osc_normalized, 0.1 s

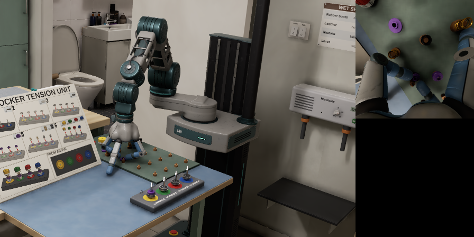R 487 -37 3, -2 -1 -100, -34 94 0, 18, tips 0 -18 128, 124 0 138, 0 18 128, -124 0 139. Base. Camera 1753 1059 722, -78 -54 -31, -59 80 9

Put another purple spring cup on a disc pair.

[0.000, 0.000, 0.000, 0.000, 0.000, 0.000, 0.88, 0.000, 0.013, 0.001, 0.000, 0.000, 0.000, 0.000, -0.011, 0.001, 0.000, 0.000, 0.000, 0.000, 0.000, 0.000]
